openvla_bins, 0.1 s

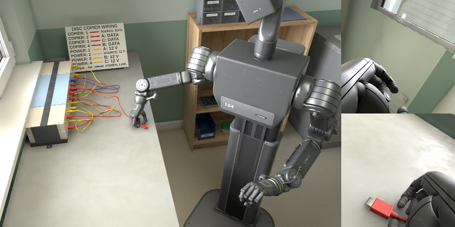R -146 63 1516, 25 89 39, -68 44 -58, 10, tips 14 23 90, 14 55 92, 6 36 63, -9 34 56, -18 33 49. L 237 299 999, -68 73 -13, 53 61 59, 13, tips 14 -21 90, 14 -57 92, 5 -36 62, -8 -34 56, -18 -33 50. Base. Camera 1783, 1 -79 -62

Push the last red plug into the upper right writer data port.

128 128 128 128 128 128 13 128 128 128 129 127 128 128 128 128 128 128 128 128 128 128 128 128 128 128 128 128 41 128 128 128 128 128 128 128 128 128 128 128 128 128 128 128 128 128 128
